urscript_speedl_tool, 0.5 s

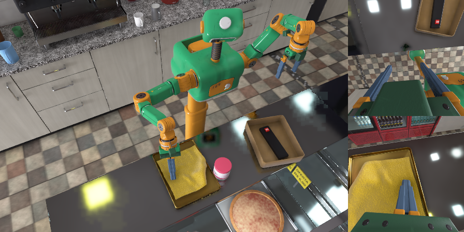R -32 1012 460, 9 84 -54, -99 1 -14, 0. L 478 837 870, 0 100 0, -90 0 -43, 80. Camera 2183, -2 80 60, 100 3 0

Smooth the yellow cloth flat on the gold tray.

speedl(in_tool([0.031, -0.005, -0.038, 0.00, 0.00, 0.00]), a=5) # right
rq_move(255) # right
speedl(in_tool([0.000, 0.003, 0.000, 0.00, 0.00, 0.00]), a=5) # left
rq_move(0) # left
